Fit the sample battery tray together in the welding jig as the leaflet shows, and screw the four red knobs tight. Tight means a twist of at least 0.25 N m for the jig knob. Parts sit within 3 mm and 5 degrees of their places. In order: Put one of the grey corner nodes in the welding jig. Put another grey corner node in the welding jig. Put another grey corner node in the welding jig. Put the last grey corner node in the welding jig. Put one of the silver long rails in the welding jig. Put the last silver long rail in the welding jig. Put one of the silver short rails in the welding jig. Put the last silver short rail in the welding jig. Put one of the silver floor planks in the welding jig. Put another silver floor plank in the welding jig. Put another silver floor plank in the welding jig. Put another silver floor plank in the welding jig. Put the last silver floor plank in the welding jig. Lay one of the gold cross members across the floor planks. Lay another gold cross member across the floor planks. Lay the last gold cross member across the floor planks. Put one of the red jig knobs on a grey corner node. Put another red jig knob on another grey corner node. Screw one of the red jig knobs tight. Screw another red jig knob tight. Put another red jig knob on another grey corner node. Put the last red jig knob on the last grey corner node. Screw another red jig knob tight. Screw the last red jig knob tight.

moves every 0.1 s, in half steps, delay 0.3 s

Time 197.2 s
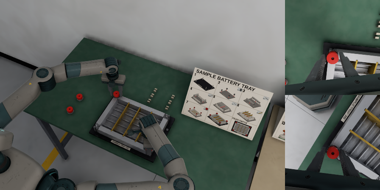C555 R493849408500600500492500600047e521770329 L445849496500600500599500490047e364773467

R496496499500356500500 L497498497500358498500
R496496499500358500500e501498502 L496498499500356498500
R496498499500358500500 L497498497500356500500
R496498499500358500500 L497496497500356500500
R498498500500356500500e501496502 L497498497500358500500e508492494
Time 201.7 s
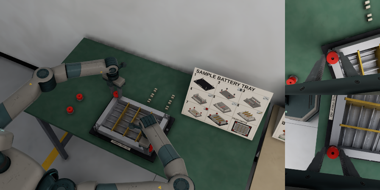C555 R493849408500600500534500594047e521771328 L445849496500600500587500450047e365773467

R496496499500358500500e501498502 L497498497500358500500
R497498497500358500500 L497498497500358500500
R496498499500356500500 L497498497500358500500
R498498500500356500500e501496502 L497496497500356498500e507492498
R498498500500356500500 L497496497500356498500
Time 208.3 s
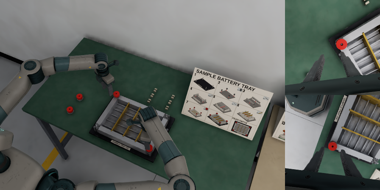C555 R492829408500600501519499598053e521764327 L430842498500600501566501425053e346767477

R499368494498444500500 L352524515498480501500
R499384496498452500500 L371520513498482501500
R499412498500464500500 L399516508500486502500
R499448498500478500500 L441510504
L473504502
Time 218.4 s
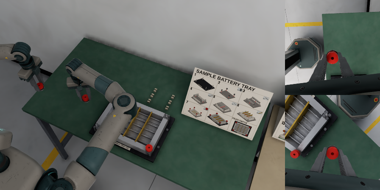C555 R408828475500600500401500484036e470762416 L351803477500600500529500596034e266738472

R635508478500410498500 L584538459500412498500e595486517
R637508480498412500500 L584538459500412498500e595490515
R635506480498412500500 L584538459500412498500e598490512
R635506480500412500500 L584538459500412500500e603492509
R633506479500410498500 L584538459500412500500e604492505
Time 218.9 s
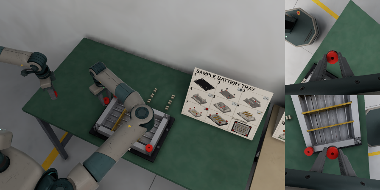C555 R437830471500600501432500426036e488765402 L368811468500600500465500594034e284734476

R635506480500410498500 L584536459500410498500e603494501
R633506479500410498500 L584536459500410498500e602496496
R633506479500410500500 L582536461500412498500e603498492
R633506479500410500500 L582538461500412498500
R635506480500410498500 L582538461500412498500
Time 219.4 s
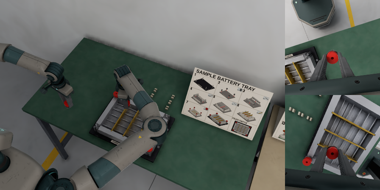C555 R466832467500600500491500400036e500766388 L387820460499600500415499553034e306731477

R632508481500410498500 L582540461500412498500
R632510481500410498500 L582542461500412498500
R628514482500412498500 L579546462500414498500
R613522483500424498500 L570550466500424498500
R590530485501438496500 L556552473500438498500e577522480
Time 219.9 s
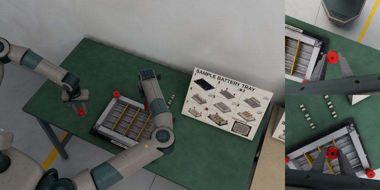C555 R495834462499600500554501416036e507768378 L405828452500600500400500490034e328731474

R556536491501460496500 L533550483500462498500e552526488
R526538496 L515546491499480498500e532524496
R504526499 L501530496e512522503
R498512500 Le505514503
R496502499500500500500
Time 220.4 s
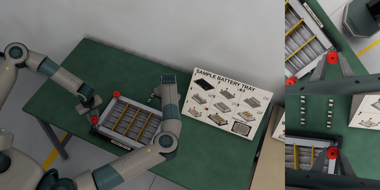C555 R518840459499600500589500455036e509771374 L419839445500600501419500442034e347734470

hold
hold
hold
hold
R494496501 L496498501
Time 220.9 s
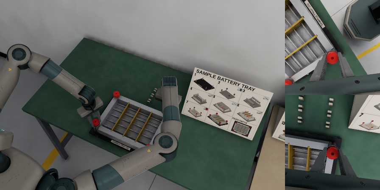C555 R519844459500600500590500457036e509773374 L420843445501600500420500440034e348736470

R494494501
hold
L496498499
hold
L496498499
hold
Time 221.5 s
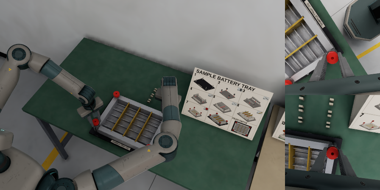C555 R518843459500600500590500457036e509773374 L420843445501600500420500440034e348736470

R496498499 L496500499
R496502499 L498502500
R496506499 L498506500
R496508499 L498508500
R498510500 L498512500
R499510498 L497512497502500500500
R499512498 L497512497
R497512497 L497512497
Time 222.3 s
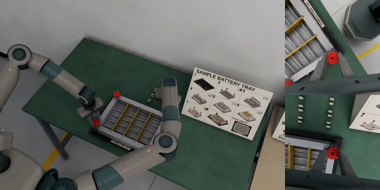C555 R518845459500600500590500457036e509773374 L419844445500600500420500440034e348737470

R496512499 L498512500500500500500
R496510499 L498512500
L498508500
hold
hold
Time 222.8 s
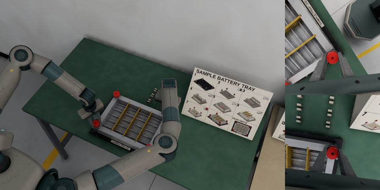C555 R518848459500600500590500457036e509775374 L419847445500600501420500440034e349738470

R496500499500546500500 L498500500500546500500
R496500499500594500500 L498500500500594500500
R497500497500632500500e496502507 L498502500500632500500
R497500497502642500500 L499502498500642500500
R497498497502644500500 L499500498500644500500
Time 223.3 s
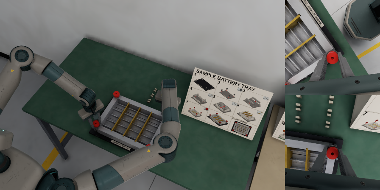C555 R518848459500600500588500453036e508775374 L419848445500600500418500443034e349739471

R497498497500644500500 L499500498500644500500
R497498497500644500500 L499500498500644500500e496524507
R497498497500644500500 L499500498500644500500
R496498499502644500500 L499500498500644500500
R496498499502644500500e497498505 L499500498500644500500
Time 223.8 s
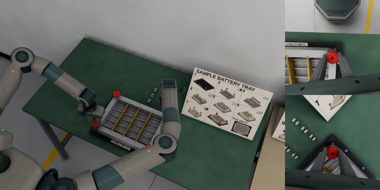C555 R518849459500600500508500400036e509775374 L419848445500600500408500539034e347745473

R496498499502644500500 L499500498500644500500
R496496499502644500500 L499500498500642500500
R496496499502642500500 L499498498500642500500
R496496499502642500500 L499498498500642500500
R496496499500642500500 L499498498500644500500
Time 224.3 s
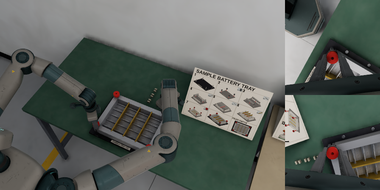C555 R518849459500600500417500444036e509775374 L419848445500600500488500599034e346749475

R496496499500644500500 L499498498500642500500e498514501
R496496499500644500500e496500507 L497498497500642500500
R496496499500644500500 L497498497500642500500
R496496499500644500500 L497498497500644500500
R496496499500644500500 L496498499500644500500
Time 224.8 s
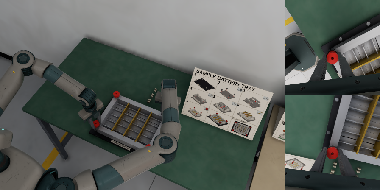C555 R518849459500600500411500545036e509776374 L419848445500600500580500560034e345754476

R496496499500644500500 L498498500500642500500e497514503
R496496499500644500500 L498498500500642500500
R496496499500644500500 L498498500500642498500
R496496499500642500500 L498498500500644498500
R498496500500642500500 L498498500500642498500e502510500
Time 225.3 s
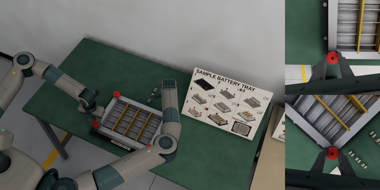C555 R518849459500600500495500600036e509776374 L419848445500600500592500460034e344756477

R498496500500636500500 L498498500500634500500
R496496499500598500500 L498498500500596500500
hold
R496496499500516500500
L499498498500504498500
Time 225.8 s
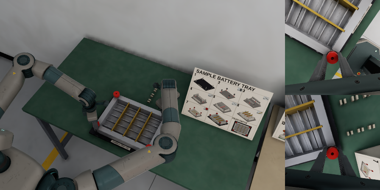C555 R518849459500600500584500554036e508776374 L419848445500600500512500401034e344758477

hold
hold
R497496497500454500511 L499498498500452500513
R497496497500406500500 L499498498500406500500
R497496497500368500500 L499498498500368498500
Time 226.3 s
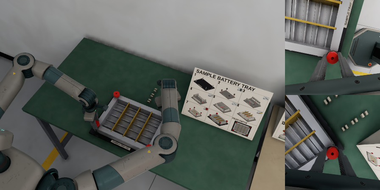C555 R518849459500600500594500534036e508777374 L419848445500600500489500401034e344758477

R499498498500358500500 L498498500500358498500e498492500
R499498498500358500500e496494507 L496498499500356498500
R499498498500356498500 L496498499500356500500
R499496498500356498500 L496498499500356500500
R497496497500356500500 L498498500498356500500e505492497
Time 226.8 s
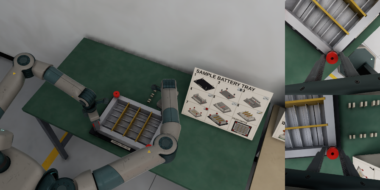C555 R518849459500600500556500583047e508777374 L419848445500600500550500413047e344758477

R497498497500358500500 L498498500499356498500
R496498499500358500500 L498498500500358498500
R496498499500356500500 L498500500500358500500
R498496500500356500500 L499498498500358500500e507490496
R499496498500356500500 L498498500500356500500
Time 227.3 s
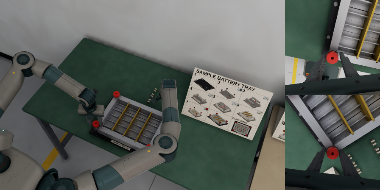C555 R518849459500600500455500590047e509775374 L419848445500600500600500502047e345755476

R499498498500358500500 L498496500500356498500
R499498498500358500500 L498498500500356498500e505486495
R498498500500356500500 L498498500500356498500
R498496500500356500500 L498498500500356500500
R498496500500356500500 L498498500500356500500e508486494
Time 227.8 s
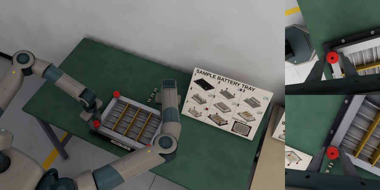C555 R518849459500600500400500505047e509775374 L420848445500600500548500588047e345752475

R498496500500358500500 L496498499500356500500
R498496500500364500500 L496498499500364498500
R498498500500398500500 L496498499500398498500
R496498499500446500483 L498498500500448500482
R496498499500522500500 L498498500500522500500e502504500
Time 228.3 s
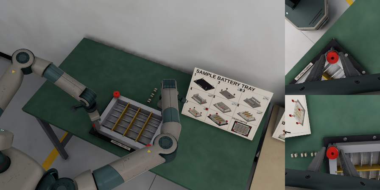C555 R518849459500600500446500416047e509776374 L420849445500600500447500585047e347748474

R496496499500584500500 L499498498500586500500
R497496497500628500500 L499498498500628500500
R497498497500642500500 L499498498500642500500
R497498497500646500500e497498505 L499498498500646500500e497520505
R497498497500646500490 L499498498500646500490
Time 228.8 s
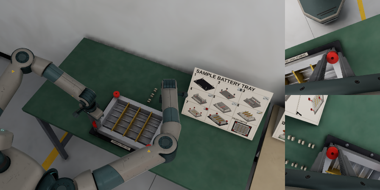C555 R518849459500600500470500405037e509776374 L419848445500600500427500569037e347747474

R496498499500644500500 L499498498500646500500
R496498499500644500500 L499498498500644500500
R496498499500644500500 L499498498500644500500
R496498499500646500500 L499498498500646500500e501516502
R496498499500646500500 L499498498500646500500
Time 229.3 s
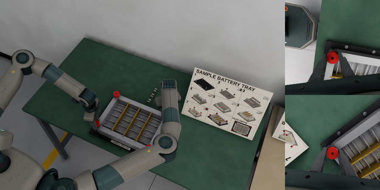C555 R518849459500600500402500480037e509775374 L419848445500600500524500597037e345751475

R496496499500646500500 L499498498500646500500
R496496499500646500500 L499498498500646500500
R496496499500646500500 L496498499500646500500e497516503
R496496499500644500500 L496498499500646500500
R496496499500644500500 L498498500500644500500
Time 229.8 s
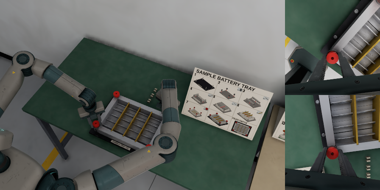C555 R518849459500600500435500576037e509776374 L419849445500600500597500525037e345754476

R496498499500644500500 L498498500500644500500e500512502
R498498500500646500500 L498498500500646500500
R498498500500646500500e494498507 L498498500500646498500
R498498500500638500500 L498498500500638498500
R498496500500598500500 L498498500500598500500
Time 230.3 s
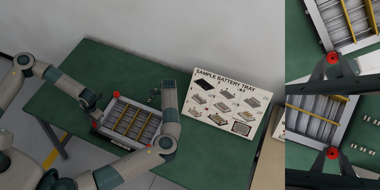C555 R518849459500600500535500594037e509777374 L419849445500600500569500427037e344757477

R497496497500552500500 L498498500500552500500
hold
hold
hold
R497496497500452500510 L499498498500452498510
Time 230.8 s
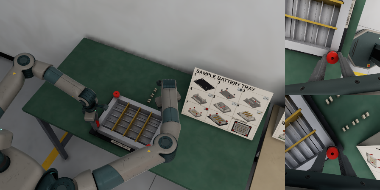C555 R518849459500600500594500535037e508776374 L419849445500600500491500400037e344759477

R497496497500406500500 L499498498500406498500
R497498497500368500500 L497498497500368500500e500492498
R496498499500358500500 L496500499500360500500
R498498500500358500500 L498498500500358500500
R498496500500356500500 L499498498500356500500
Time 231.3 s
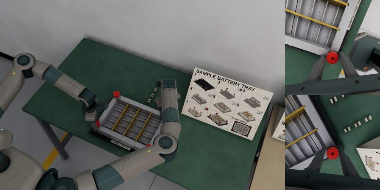C555 R518849459500600500585500553047e508776374 L419849445500600500511500401047e344759477

R499496498500358498500e497494505 L499498498500356500500e505490497
R497496497500356498500 L496498499500356500500
R499496498500358500500 L498498500500356500500
R497498497500356500500 L498498500500356498500
R498498500500356500500 L498500500500356498500e500490498
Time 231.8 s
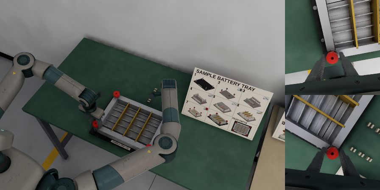C555 R518849459500600500496500600047e508776374 L419849445500600500592500460047e344757476

R499498498502356500500 L498498500500356498500
R498496500500358500500 L498498500498358500500
R499496498500358500500 L499496498499358498500e503488497
R496498499500356500500 L498498500500358500500
R498498500500356500500 L496498501500356500500
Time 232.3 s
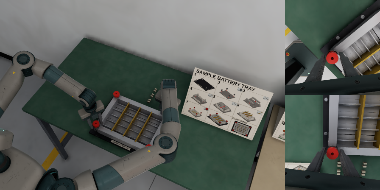C555 R518849459500600500411500546047e509776374 L419849445500600501580500561047e345754476

R498498500500356500500 L498498500500356500500
R498496500500358500500 L498498500500356498500e505484495
R496496499500358500500 L498498500500356498500
R496496499500364500500 L496498499500364500500
R498498500500398500500 L497498497500398500500
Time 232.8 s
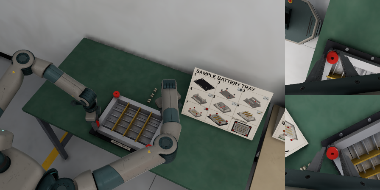C555 R518849459500600500417500445047e509776374 L420849445500600500487500599047e346751475

R498498500500446500483 L496498499500446500483
R498498500500522500500 L498498500500522500500
R497496497500584500500 L498498500500586500500e500510502
R497496497500626500500e497500503 L499498498500628500500
R497496497500642500493 L499498498500642500500
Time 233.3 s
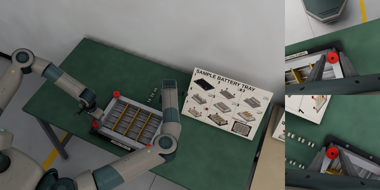C555 R518849459500600500487500401035e509776374 L420849445500600500416500555042e347747474

R497496497500646500504 L499498498500644500492
R497496497500646500500 L499498498500646500500
R497496497500644500500 L499498498500646500500
R496496499500644500500 L499498498500646500500
R496498499500646500500e496498509 L499498498500644500500e497518503
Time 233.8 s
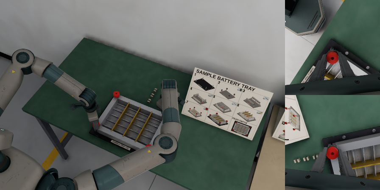C555 R518849459500600500419500441035e509776374 L419849445500600500482500598036e346750475

R496498499500646500500 L499498498500644500500
R496498499500646500500 L499498498500646500500
R496498499500644500500 L499498498500646500500e497514503
R496498499500644500500 L499498498500646500500
R496498499500644500500 L499498498500646500500
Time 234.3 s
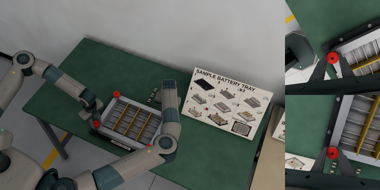C555 R518849459500600500409500543035e509776374 L419849445500600500577500563036e345754476

R496498499500646500500 L498498500500646500500
R496498499502646500500 L498498500500646500500e500512502
R496498499502646500500 L498498500500644500500
R498496500502646500500 L498498500500644500500
R498496500500646500500 L498498500500644500500
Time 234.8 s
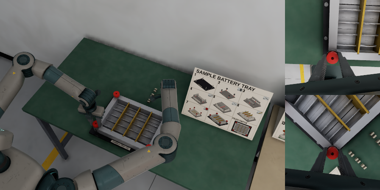C555 R518849459500600500493500600035e509776374 L419849445500600500593500462036e344757477

R498496500500638500500 L498498500500638500500e502512500
R499496498500598500500 L498498500500598500500
L498498500500552500500
R497496497
hold
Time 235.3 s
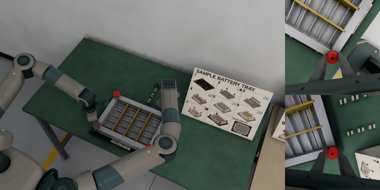C555 R518849459500600500584500554035e508777374 L419849445500600500512500401036e344759477

hold
R497496497500454500512 L498498500500454500511
R497496497500406500500 L499498498500406500500
R497496497500368500500 L499498498500368500500e505492497
R496498499500360500500 L497500497500358500500
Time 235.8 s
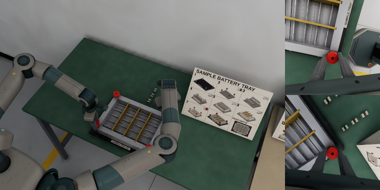C555 R518849459500600500594500534035e508777374 L419849445500600500489500401036e344759477

R496498499500358500500 L496498499500356500500
R496498499500358498500e497496505 L496498499500356500500
R499496498500356498500 L498498500500356500500
R499496498500356498500 L498498500500358500500
R499496498500356500500 L499498498500358498500e507490496
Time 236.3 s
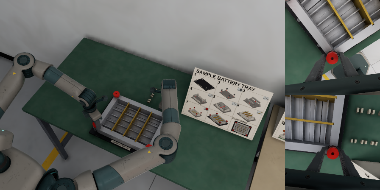C555 R518849459500600500538500593047e509777374 L419849445500600500567500426047e344757477

R498498500500356500500 L498498500500358498500
R498498500500358500500 L498498500500356498500
R499498498500358500500 L496500499500356500500e503488497
R497496497500358500500 L498498500500356500500
R499496498500356500500 L498498500500356500500
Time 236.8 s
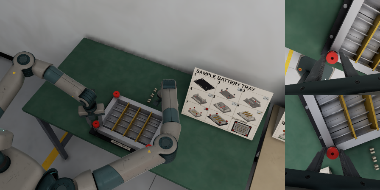C555 R518849459500600500438500578047e509776374 L420849445500600500598500522047e345755476

R498496500500356500500 L498496500500356498500
R498498500500356500500 L496498499500356498500
R496498501500358500500e496496509 L498498500500358498500e505484495
R498498500500358500500 L498498500500358500500
R498496500500358500500 L498498500500358500500
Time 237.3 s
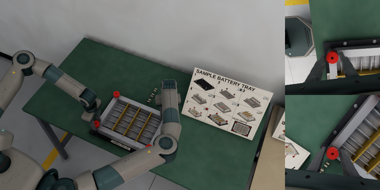C555 R518849459500600500401500484047e509776374 L420849445500600500528500596047e346752475

R499498498500364500500 L497498497500364500500
R498498500500398500500 L498498500500398498500
R498498500500446500483 L498498500500446498482
R497496497500520500500 L498498500500522500500
R497496497500584500500 L496498499500584500500e499514504
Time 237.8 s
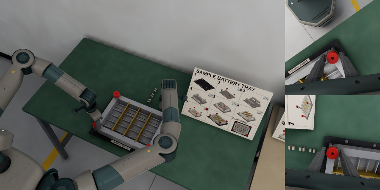C555 R518849459500600500464500407047e509775374 L420849445500600500431500573047e347748474

R497496497500626500500 L499498498500626500500
R497496497500642500500 L499498498500642500500
R497496497500646500490 L499498498500646500492e497520505
R497496497500646500500 L499498498500646500500
R496496499500646500500 L499498498500646500500
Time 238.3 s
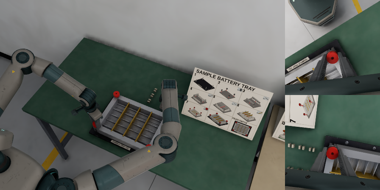C555 R518849459500600500451500413037e509776374 L420849445500600500442500582036e346749474

R496496499500644500500 L499498498500646500500
R496496499500644500500e496498509 L496498499500646500500e499518504
R496496499500644500500 L496498499500644500500
R496496499500646500500 L496498499500644500500
R496496499500646500500 L496498499500644500500
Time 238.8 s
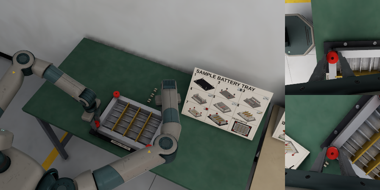C555 R518849459500600500400500501037e509776374 L420849445500600500544500590035e345753476

R496496499500646500500 L498498500500646500500e500514502
R496496499500644500500 L498498500500646500500
R498496500500644500500 L498498500500646500500
R498496500500646500500 L498498500500646500500
R498496500500646500500 L498498500500646500500e500512502
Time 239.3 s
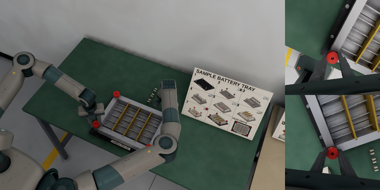C555 R518849459500600500453500588037e509776374 L419849445500600500600500504035e344756476

R498496500502646500500 L498498500500644500500
R499496498502644500500 L498498500500644500500
R499496498502638500500e497498505 L498498500500638500500e500508500
R499496498500598500500 L498498500500598498500
R499496498500552500500 L498498500500552498500
